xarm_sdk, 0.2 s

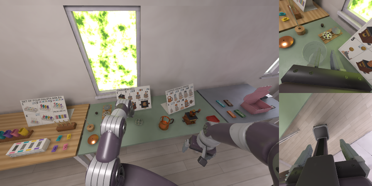R 311 -162 1285, 0 0 -100, 0 -100 0, 94. L 523 469 1050, 16 76 -63, 98 -21 -1, 34. Base. Camera 22 33 1866, 71 28 -65, 37 -93 0
right.set_servo_cartesian([310.8, -161.8, 1285.4, 179.9, 0.0, 0.0])
right.set_gripper_position(850)
left.set_servo_cartesian([522.8, 469.0, 1049.7, -179.2, -50.9, 77.3])
left.set_gripper_position(306)
base.move(0.0, 0.0, 0.0)

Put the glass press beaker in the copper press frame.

right.set_servo_cartesian([310.7, -161.5, 1285.4, 179.9, 0.0, 0.0])
left.set_servo_cartesian([531.2, 484.6, 1027.4, -179.5, -51.0, 77.3])
